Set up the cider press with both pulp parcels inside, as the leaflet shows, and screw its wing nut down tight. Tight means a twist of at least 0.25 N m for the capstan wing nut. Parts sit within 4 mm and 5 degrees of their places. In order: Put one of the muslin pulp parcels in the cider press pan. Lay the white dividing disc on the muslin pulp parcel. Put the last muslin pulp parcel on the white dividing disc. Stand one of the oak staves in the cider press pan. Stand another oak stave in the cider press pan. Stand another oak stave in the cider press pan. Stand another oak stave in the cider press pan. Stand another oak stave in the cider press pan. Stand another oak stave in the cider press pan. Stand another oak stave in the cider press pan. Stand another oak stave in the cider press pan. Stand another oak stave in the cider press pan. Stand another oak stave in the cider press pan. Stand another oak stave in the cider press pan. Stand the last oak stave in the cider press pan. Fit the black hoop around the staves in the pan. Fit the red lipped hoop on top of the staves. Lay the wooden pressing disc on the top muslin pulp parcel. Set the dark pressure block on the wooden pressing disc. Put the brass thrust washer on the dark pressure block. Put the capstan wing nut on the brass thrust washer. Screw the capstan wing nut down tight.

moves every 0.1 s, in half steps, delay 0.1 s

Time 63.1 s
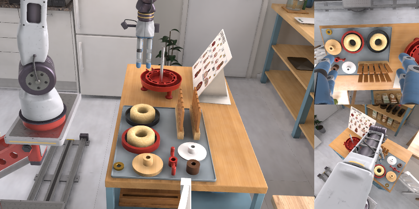C533 R497637536499600500500500600126t518426647i518574647m482574647r482426647e415538509

hold
B500503500
B500512500
B500524500
B500537500
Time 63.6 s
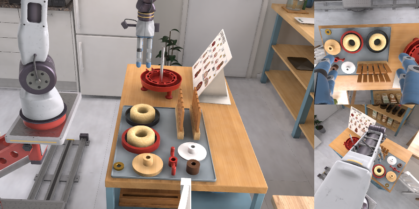C533 R497637541499600500500500600126t518426647i518574647m482574647r482426647e415538514

B500547499
B500556499
B500563499
B500568500
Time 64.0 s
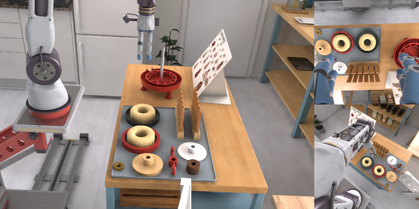C533 R497637558499600500501500600126t518426647i518574647m482574647r482426647e415538528

B500571499
B500570499
B500568499
B499563500
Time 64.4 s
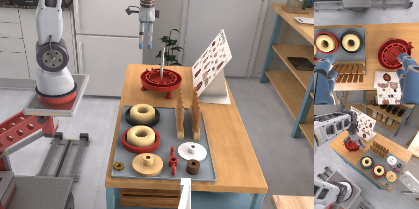C533 R498637590499600500501500600126t518426647i518574647m482574647r482426647e415538563

B499557500
B500548499
B501538499
B500526500
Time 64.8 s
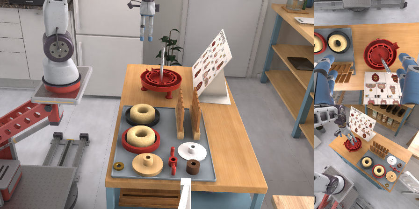C533 R498637608499600499501501600126t518426647i518574647m482574647r482426647e415538580

B499514500
hold
hold
hold
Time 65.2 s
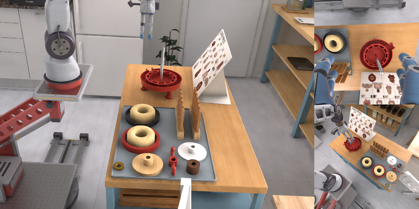C533 R498637614499600499501501600126t518426647i518574647m482574647r482426647e415538587

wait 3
Rt500494497i500506497m500506497r500494497
Rt500485491i500516492m500516492r500484492
Rt500478485i500524486m500524486r500476486
Rt500479484i500523485m500523485r500477485
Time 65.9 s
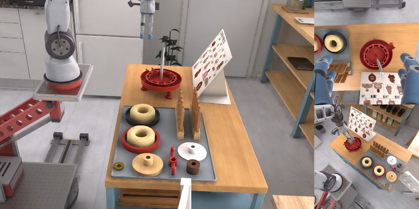C533 R498637613499600500501500600126t518420643i518579644m482579644r482421644e415538587

Ri500515489m500515489r500485489
hold
hold
hold
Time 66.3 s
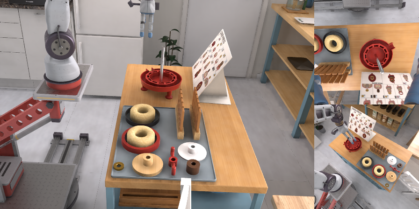C533 R498637613499600500501500600126t518399628i518602630m482602630r482398630e415538587

R502516484495514503500t500502501i500498501m500498501r500502501
R502534464491530504500t500506504i500494503m500494503r500506503
R504556437484550507500t500509507i500490505m500490505r500510505
R503570421478564505500t500510508i500489506m500489506r500511506
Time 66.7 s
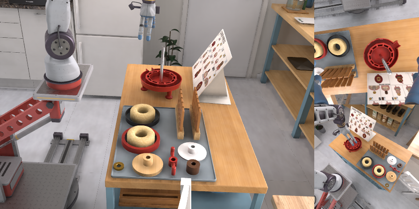C533 R498642609497600496514505599126t518403630i518598632m482598632r482402632e417538587

R506580409472572504500t500511509i500489507m500489507r500511507
R503582406469574501500t500511509i500489508m500489508r500511508
R501582406467574499500t500511507i500488508m500488508r500511508
R498582407466574496500t500510506i500488507m500488507r500512507
